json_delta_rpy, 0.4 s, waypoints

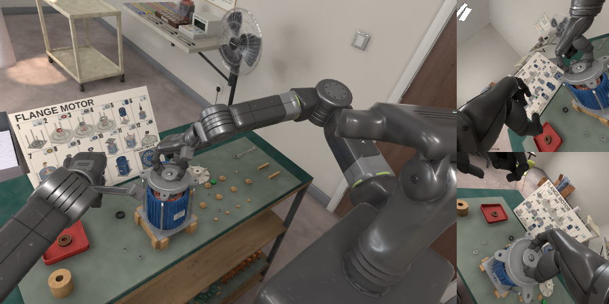R 480 1 1095, 0 0 -100, 90 43 0, 37, tips 15 21 124, 23 72 125, 7 74 126, -10 43 56, -22 42 51. L 480 181 1145, 29 -17 -94, -81 47 -34, 25, tips 16 -19 107, 16 -74 108, 6 -44 74, -10 -40 66, -22 -39 60. Base. Camera -4 337 1664, 52 -59 -62, -64 -75 17

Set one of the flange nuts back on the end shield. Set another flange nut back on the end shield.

{"right": {"position": {"x": 0.0, "y": 0.0, "z": -10.0}, "rotation": {"roll": -0.1, "pitch": -0.1, "yaw": -0.4}, "grip": 0.23, "thumb": {"thumb_x": 1.7, "thumb_y": 19.9, "thumb_z": -4.9}, "index": {"index_x": -0.7, "index_y": -9.3, "index_z": -2.0}, "middle": {"middle_x": -0.9, "middle_y": -10.7, "middle_z": -3.2}, "ring": {"ring_x": -0.3, "ring_y": -0.5, "ring_z": 0.6}, "little": {"little_x": 0.7, "little_y": -0.9, "little_z": 0.6}}, "left": {"position": {"x": 0.0, "y": 0.9, "z": 0.9}, "thumb": {"thumb_x": 0.9, "thumb_y": -0.8, "thumb_z": 0.1}, "index": {"index_x": -0.1, "index_y": 0.1, "index_z": -0.1}, "middle": {"middle_x": 0.0, "middle_y": 0.0, "middle_z": -0.7}, "ring": {"ring_x": 0.0, "ring_y": -0.1, "ring_z": 0.0}, "little": {"little_x": 0.5, "little_y": -0.7, "little_z": -0.8}}, "base": {"forward": -0.1, "left": 0.1, "turn_left": 0.0}}
